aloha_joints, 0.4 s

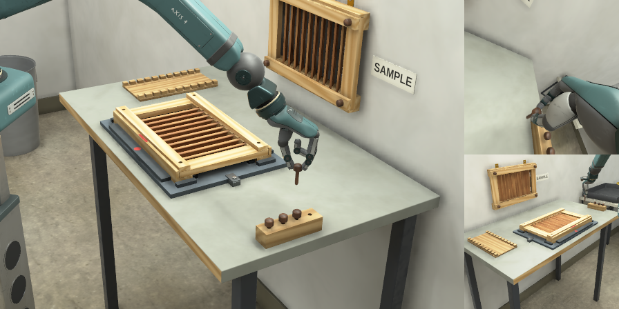R joints 86 55 78 10 0, 129 -698 104, 0 -1 -100, 8 -100 1, 5, tips 15 33 124, 16 60 125, 7 45 63. Torso joints 748. Base. Camera -1109 -831 763, 87 19 -46, 23 -97 1
[1.494, 0.959, 1.355, 0.173, 0.001, 0.05, 0.015, 0.033, 0.124, 0.016, 0.060, 0.125, 0.007, 0.045, 0.063, 0.748, 0.000, 0.000, 0.000]

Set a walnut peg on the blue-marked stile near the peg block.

[1.326, 0.838, 1.570, 0.082, -0.001, 0.00, 0.016, 0.048, 0.119, 0.018, 0.046, 0.120, 0.007, 0.045, 0.062, 0.748, 0.000, 0.000, 0.000]
